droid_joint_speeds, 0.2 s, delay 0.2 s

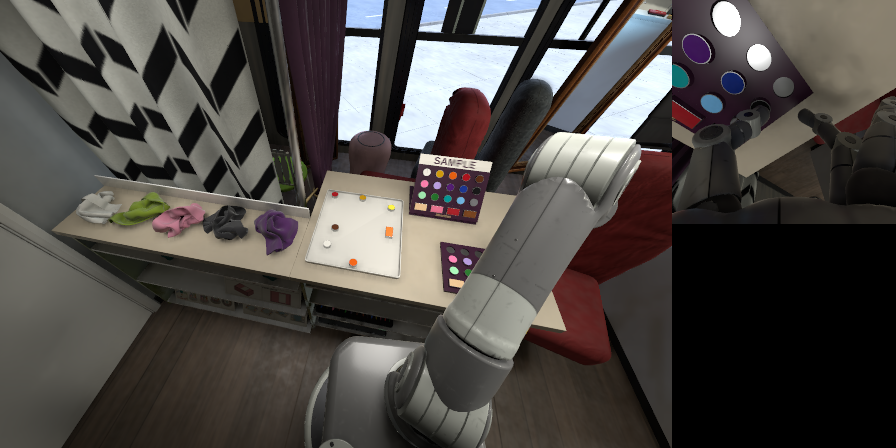R joints 26 44 -26 92 10 55 -28, 497 -430 47, 4 -4 -100, 67 -74 5, 39, tips 0 -32 176, 30 123 159, 0 30 178, -30 121 160. Torso joints 758. Base. Camera 15 164 771, 62 6 -78, 10 -99 0

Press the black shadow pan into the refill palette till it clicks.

[0.00, 0.00, 0.00, 0.00, 0.00, 0.00, 0.00, 0.75, 0.000, 0.000, 0.000, 0.000, 0.000, 0.000, 0.000, 0.000, 0.000, 0.000, 0.000, 0.000, -0.001, 0.000, 0.000, 0.00]
